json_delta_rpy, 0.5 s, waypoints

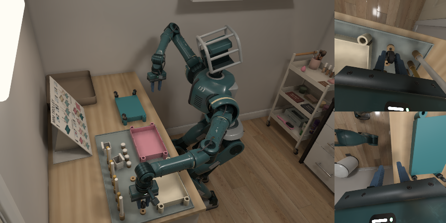R 337 -163 139, 2 0 -100, 95 30 2, 36. L 506 586 61, 2 -1 -100, 99 16 2, 25. Base. Camera 589 1209 1049, -19 -77 -61, -98 19 7

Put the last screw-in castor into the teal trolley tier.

{"right": {"position": {"x": -33.8, "y": -35.5, "z": -8.9}, "rotation": {"roll": 0.3, "pitch": 0.5, "yaw": 0.0}}, "left": {"position": {"x": -12.4, "y": -90.5, "z": 26.7}, "rotation": {"roll": 0.1, "pitch": 0.4, "yaw": -0.1}, "grip": 0.00}, "base": {"forward": -0.1, "left": 0.0, "turn_left": 0.0}}
